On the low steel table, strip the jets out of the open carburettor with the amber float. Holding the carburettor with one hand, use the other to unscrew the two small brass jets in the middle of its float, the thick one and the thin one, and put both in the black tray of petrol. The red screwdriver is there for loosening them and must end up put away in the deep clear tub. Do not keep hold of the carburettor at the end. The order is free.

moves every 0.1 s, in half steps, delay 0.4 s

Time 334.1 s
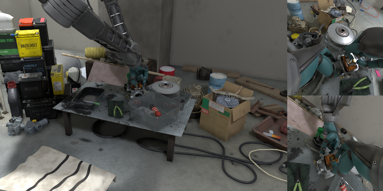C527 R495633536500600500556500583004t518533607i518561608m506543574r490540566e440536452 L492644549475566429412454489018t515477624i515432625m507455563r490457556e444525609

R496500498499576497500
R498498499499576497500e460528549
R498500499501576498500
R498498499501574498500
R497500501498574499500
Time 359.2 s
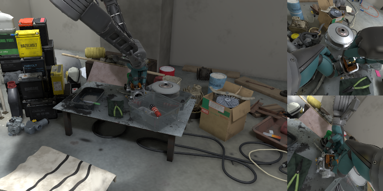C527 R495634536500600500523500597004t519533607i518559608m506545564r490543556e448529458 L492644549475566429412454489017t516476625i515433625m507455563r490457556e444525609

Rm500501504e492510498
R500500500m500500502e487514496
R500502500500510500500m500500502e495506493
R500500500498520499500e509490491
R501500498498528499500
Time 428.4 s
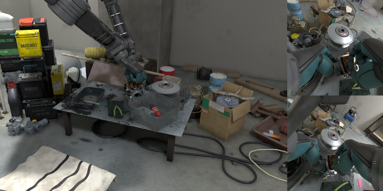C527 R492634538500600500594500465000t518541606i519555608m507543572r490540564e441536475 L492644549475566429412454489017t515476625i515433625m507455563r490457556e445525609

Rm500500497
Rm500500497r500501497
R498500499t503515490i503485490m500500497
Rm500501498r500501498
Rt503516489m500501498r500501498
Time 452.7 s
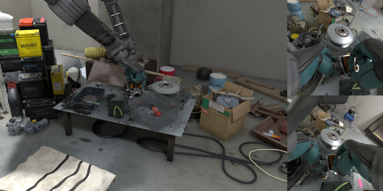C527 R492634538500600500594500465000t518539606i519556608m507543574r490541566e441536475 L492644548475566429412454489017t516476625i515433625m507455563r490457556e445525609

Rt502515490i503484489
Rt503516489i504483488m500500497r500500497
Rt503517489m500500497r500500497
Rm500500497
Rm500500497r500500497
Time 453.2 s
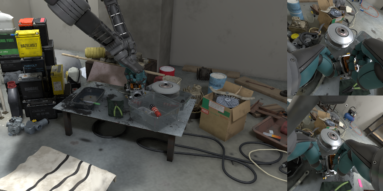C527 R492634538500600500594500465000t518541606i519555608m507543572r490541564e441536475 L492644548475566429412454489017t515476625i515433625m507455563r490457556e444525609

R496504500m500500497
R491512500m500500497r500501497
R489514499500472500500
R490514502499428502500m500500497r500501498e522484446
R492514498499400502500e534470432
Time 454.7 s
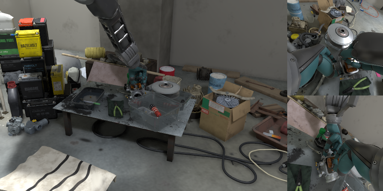C527 R494635539501600501530499595000t519540605i519555607m507545563r490543556e457516470 L492644549475566429412454489017t515476625i515433625m507455563r490457556e445525609

R493500501t500500499i500500499
R496500500t500497499i500502499
Rt500495501i499504499
R498500499500522500500i499504500e506496474
R501500498500562500500t499497501i499504501m500499504r500499503
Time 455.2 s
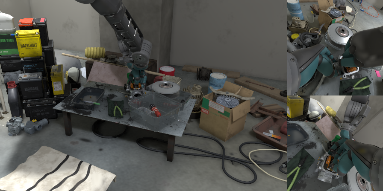C527 R493634539500600500492500600000t519540606i520555607m507545563r490543556e455519476 L492644549475566429412454489017t515476625i515433625m507455563r490457556e445525609

R502498496501594498500t499498500m500499507r500498506
R499498497501606498500t499498500m500498507r500497507
R497500501501608498500i500501501m500500506r500499505e490518466
R496500504501608498500m499500505r500500504e462562459
R494502499500608500500m500500502e440590468
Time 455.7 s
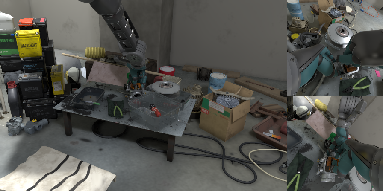C527 R493634539500600500531500595002t518535606i518560607m507543567r490542559e457516469 L492644548475566429412454489017t515476625i515433625m507455563r490457556e445525609

R496502494498610499500m500501502
R498502495498610499500
R498500504501610498500
R498500504498590499500e467528571
R496502503498546499500
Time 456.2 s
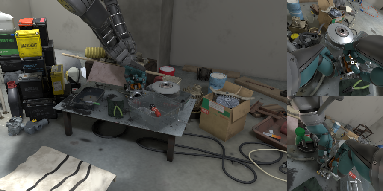C527 R492634538499600500597501525004t518533606i518561608m507543573r490541566e448530463 L492644548475566429412454489017t516476625i515433625m507455563r490457556e445525609

R502502501498514499500
R502502496
R501500498
Rt499505500i500495500
hold
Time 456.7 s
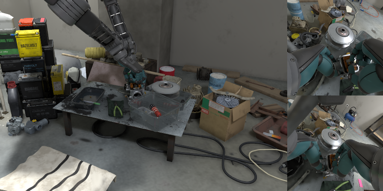C527 R491634538500600500594500465004t518533606i518561608m507544574r490541566e441536475 L492644549475566430412454489017t516476625i515433625m507455563r490457556e445525609

Rt500504500i501495500
Ri500495500
Ri500500499
Rt500501500
Rt500503500
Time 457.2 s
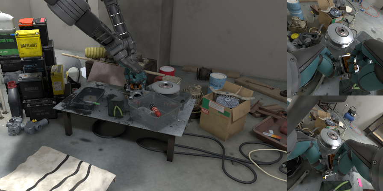C527 R492634538500600500594500465000t517538606i518557608m507544574r490541566e441536475 L492644548475566429412454489017t516476625i515433625m507455563r490457556e445525609

Rt500504500
Rt500500499
Rt501502497i501496498m500500499
Rt501508494i502490495m500500497r500500497
Rt502514491i503485491
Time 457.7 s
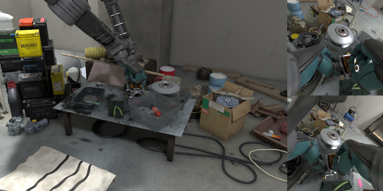C527 R492634538500600500594500465000t518541607i519557607m507544574r490541566e441536475 L492644548475566429412454489017t516476625i515433625m507455563r490457556e445525609

Rt502515490i503485490m500500497r500500497
Rt502516489i503484489m500500497r500500497
Rm500500497
Rm500500497r500500497
Rm500500497r500501497
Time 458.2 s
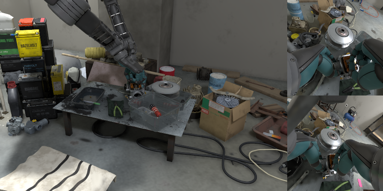C527 R492634538500600500594500465000t518541605i519556607m507544571r490541563e441536475 L492644549475566429412454489017t515476625i515433625m507455563r490457556e445525609

R497504501
R493510501m500500497r500501497
R490514502500480500500
R492514503500438500500t502516490m500500497r500501498
R496514500499404502500e531472433
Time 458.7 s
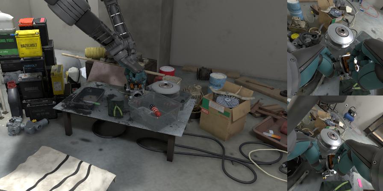C527 R492634538500600500594500465000t518542605i519556607m507544567r490541558e441536475 L492644549475566429412454489017t515476625i515433625m507455563r490457556e445525609

R496514496499390502500e537460438
R496514498499388502500e537456456 Lt503490498
R493514501498388504500e534458477
R491516505500388504500e537450511
R491516505501390503500e540440558
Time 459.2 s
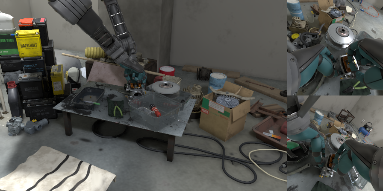C527 R493635538501600500597499523000t519541605i519556606m507544563r490543556e447531463 L492644549475566429412454489017t515476625i515433625m507455563r490457556e444525609

R492514503502390501500e527454585
R491512505500392500500e498496581
R487510503496410503500e476528562
R491506500496450503500e479526534
R493502501t501510494i502490495m500501500e492510512
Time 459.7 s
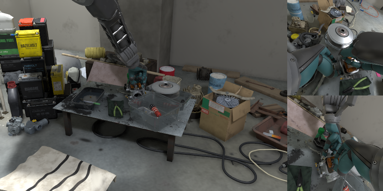C527 R494635539501600501533498594000t519541605i519556606m507544563r490543556e457517469 L492644549475566430412454489017t515476625i515433625m507455563r490457556e444525609

R493500501t500502499i500498499m500501500e498502499
R493500501t500498499i499502499m500499500e500500496
R496500500t500496499i496504499m500499500
R497500501500514500500i499504500
R502500501500554500500t500498500
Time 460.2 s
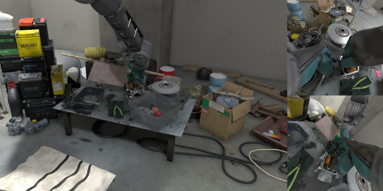C527 R494634539500600500492500600000t519541606i523555607m507545563r490543556e455519476 L492644549475566429412454489017t515476625i515433625m507455563r490457556e444525609

R503500499500588500500t500497501i500501501m500500505r500499504
R502498496500604500500i499501501m500500506r500499505
R498498499501608498500t499497501i499501501m500500506r500499505
R497500501501610498500m500500506r500499505e469552458
R497502501498610499500r500499505e442588464 Lt500490498
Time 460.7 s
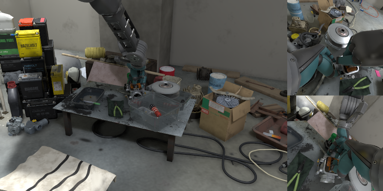C527 R493635539499600500527500596000t518537605i519559607m507544564r490542556e457516470 L492644549475566429412454489017t516476625i515433625m507455563r490457556e444525609

R498502495498608499500i500501500m499500504r500499504
R498502495498608499500
R500500500499610497500e456546567
R499500502498596499500
R499500502498556499500
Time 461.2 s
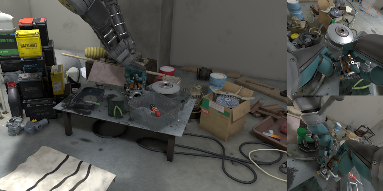C527 R492634538499600500596501529003t518534606i518560608m507543573r490540565e448529462 L492644548475566429412454489017t516476625i515433625m507455563r490457556e445525609

hold
hold
hold
hold
hold
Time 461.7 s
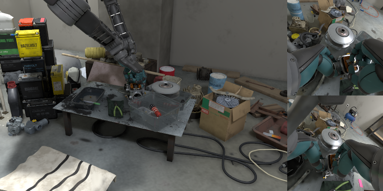C527 R491634538499600500594501465004t518534606i518561608m506543574r490540566e441537474 L492644549475566430412454489017t516476625i515433625m507455563r490457556e445525609

R503500504
R503500504
hold
hold
Rt500502500i500498500
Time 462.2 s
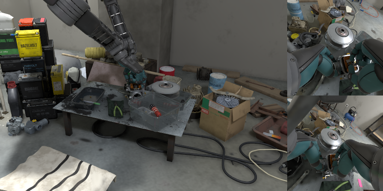C527 R492634538500600500594500465004t518534606i518561608m506543574r490540566e441537475 L492644548475566429412454489017t516476625i515433625m507455563r490457556e445525609

Rt500505500i500495500
hold
Rt500503500i500495500
Ri501495500
Ri501495500
Rt500501501i500500499
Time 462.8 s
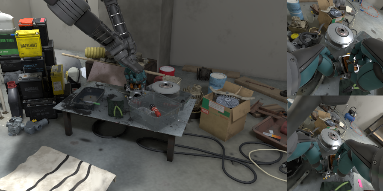C527 R492634538500600500594500465000t518538606i518558608m506543574r490540566e441536475 L492644548475566429412454489017t516476625i515433625m507455563r490457556e445525609

R499500502t500503500i500501499
Rt500504500
Rt500500499i500499499
Rt501504497i501494497m500500499r500500499
Rt501510493i502487493m500500497r500500497
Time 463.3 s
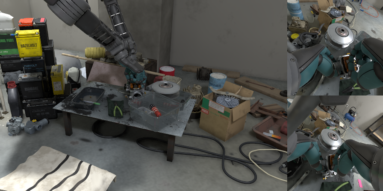C527 R492634538500600500594500465000t518540607i519555608m506543574r490540566e441536475 L492644548475566429412454489017t516476625i515433625m507455563r490457556e445525609

Rt502516489i503483489
Rm500500497r500500497
Rt502517488i503483488m501500497r500500497
Rm501500497
Rm500500497r500500497
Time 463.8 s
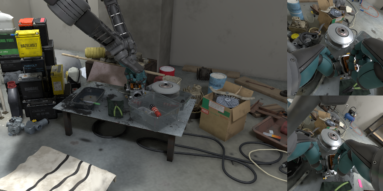C527 R492634538500600500594500465000t518540606i520555608m506544572r490540563e441536475 L492644549475566429412454489017t515476625i515433625m507455563r490457556e445525609

Rm500500497r500501497
hold
Rm500500497r500501498
R496502500
hold
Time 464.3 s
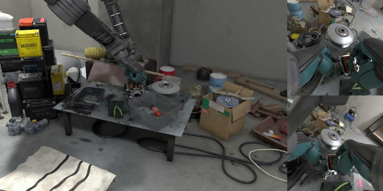C527 R492634538500600500594500465000t517540606i519555608m506544567r490541559e441536475 L492644548475566429412454489017t515476625i515433625m507455563r490457556e445525609

Rm500501498r500501499
hold
hold
Rt502512493i503488493
Rt500503499i500497499m500500501
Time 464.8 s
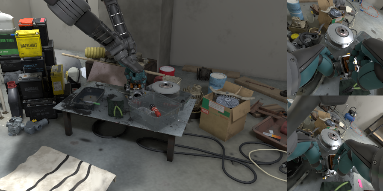C527 R492634538500600500594500466000t517540606i519555608m506544564r490542556e441537475 L492644548475566429412454489017t515476625i515433625m507455563r490457556e445525609

Rt500498500i500501500
Rt500496500i500504500
Rt500493500i499506500m500499501r500499501
Ri499506500m500499505r500499505
Ri499504500m500500506
R502498501i500501500m500500506r500499506
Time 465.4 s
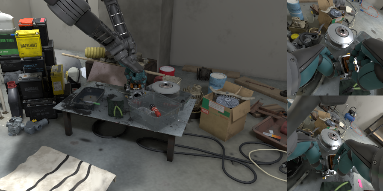C527 R492634538499600500594500466000t517539606i519556608m506545564r490542556e441537475 L492644548475566429412454489017t515476625i515433625m507455563r490457556e444525609

Rt500499500m500500506r500499505
Ri500499500m500500502r500499504
Rm500500502
Rm500500502r500500501
Rr500500501
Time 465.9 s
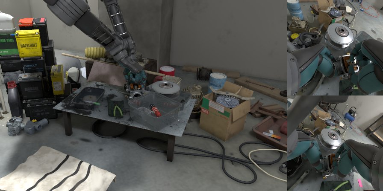C527 R492634538499600500594500466004t517534606i518562608m506544571r490541563e441537475 L492644548475566429412454489017t516476625i515433625m507455563r490457556e445525609

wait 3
R502500501
hold
hold
R500500500
R498500499t500505500i501495500
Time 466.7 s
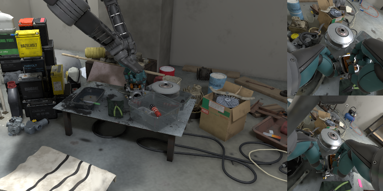C527 R492634538500600500594500466005t517533606i518561608m507543574r490540566e441537475 L492644548475566429412454489017t516476625i515433625m507455563r490457556e445525609

hold
Rt500504500i500495500
Ri500495500
Ri500495499
Rt500501500i500499499
Rt500502500
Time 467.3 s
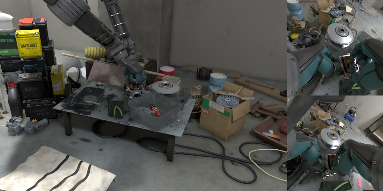C527 R492634538500600500594500465000t517537606i519557608m507544574r490540566e441537474 L492644548475566429412454489017t516476625i515433625m507455563r490457556e445525609

Rt500504500i500501500
Rt500504500
Rt500500499i500499499
Rt501502498i501496498m500500498r500500499
Ri501495498m500500497r500500498
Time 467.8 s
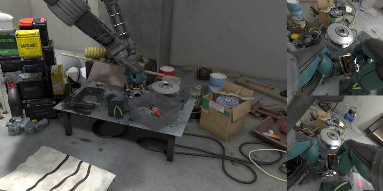C527 R492634538500600500594500465000t517540606i519555608m507544574r490540566e441537474 L492644548475566429412454489017t516476625i515433625m507455563r490457556e445525609

Rt501503498r500500497
Rt501504498i501495498m500500498
Rt501505497i501495497m500500498r500501498
Rt501506497i501494497m500500498r500501498
Rm500500498
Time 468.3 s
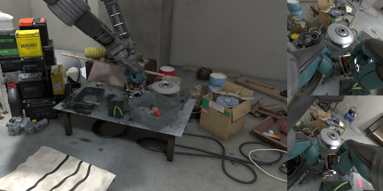C527 R492634538500600500594500465000t518540606i519554608m507544572r490540564e441537474 L492644549475566429412454489017t515476625i515433625m507455563r490457556e445525609

Rt501507496i501493496
hold
Rt501508495i501492495m500500499r500500499
hold
Rt501509495i502490495m500500498r500500498
Rt501510494i502490494
Rt502511494m500500498r500501498
Rt502511493i502489493m500501498
Rt502512493
Rt502512492i501488492r500500499
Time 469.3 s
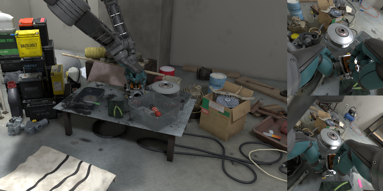C527 R492634538500600500594500465000t517540606i519554608m507544568r490541560e441537474 L492644548475566429412454489017t515476625i515433625m507455563r490457556e444525609

Rt503513492i503487492
Rt503513491i503487491
R495508502t503514491i503486491m500500499
R492514503500494500500
R492514503500456500500t503515490i503485490e512492470
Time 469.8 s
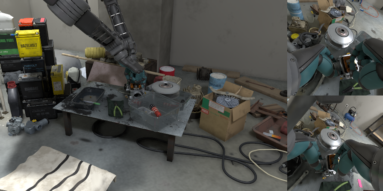C527 R492634538500600500594500465000t517541606i519554608m507545565r490542558e441537474 L492644548475566429412454489017t515476625i515433625m507455563r490457556e445525609

R493514501500414500500e529480441
R496514496499394502500t503516489m500500499r499501499e535468435
R496516496499390502500t502517489i503484490e535460448
R494514499499388502500
R492514503499388502500
R491516505499388502500
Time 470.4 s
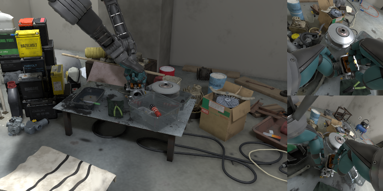C527 R493635538500600500599500515000t518541605i519554607m507545564r490542557e446532464 L492644549475566429412454489017t514476624i515433625m507455563r490457556e444525609

R491514505499390502500
R493512505500392500500e510478583
R491510505499398502500e480524568
R487506498496432503500e477530542
R493502496497472501500t502514492i503486492m500500499r500500499e487514518
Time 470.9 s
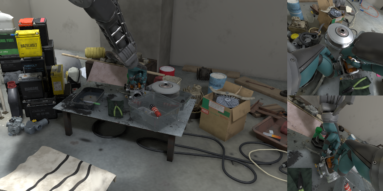C527 R494635538501600500541499591000t518541605i519555607m507545564r489543557e457517467 L492644548475566429412454489017t514477625i515433625m507455563r490457556e444525609

R496500500t500505497i501494497e497504501
R497498501t500499500i500501500m500500501r500500501e502500496
Rt500497499i500503499m500500501r500500501e502498496
R497500501500504500500t500494500i499505499 Lt502489498i500506499
R498502499498538499500t500495501e511488465
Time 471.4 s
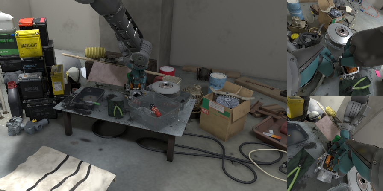C527 R494635539500600501492499600000t518541606i519554608m507545563r489543556e454519476 L492644548475566429412454489017t515477625i515433625m507455563r490457556e444525608

R501500498500578500500t500497500i500504500m500499503r500499502
R501498498502600501500t500498500i500502501m500499506r500499505
R501498498501606498500m500499507r501498507
R498500504501608498500t500498501m499500506r501498506e482532464
R496500504500608500500m499500504e452578456
